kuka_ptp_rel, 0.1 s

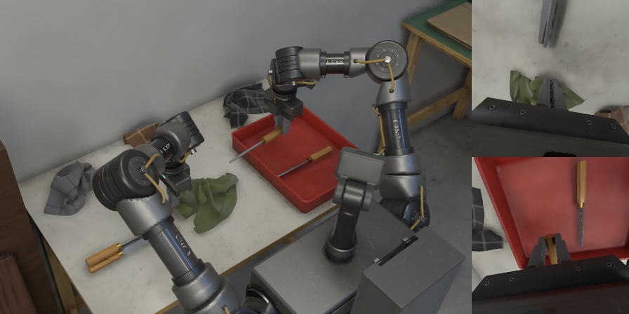R joints 142 23 -132 96 -72 43 58, 524 -269 105, 1 -6 -100, -100 -5 0, 19. L joints 134 14 -119 101 -65 39 84, 503 125 63, 0 0 -100, 100 -2 0, 4. Torso joints 454. Base. Camera -387 659 1212, 56 -46 -69, -61 -79 3

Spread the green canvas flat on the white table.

R: PTP_REL {A1 0.13, A2 0.50, A3 -0.17, A4 0.04, A5 -0.03, A6 0.13, A7 -0.42}
R: GRIP(9.6)
L: GRIP(5.5)
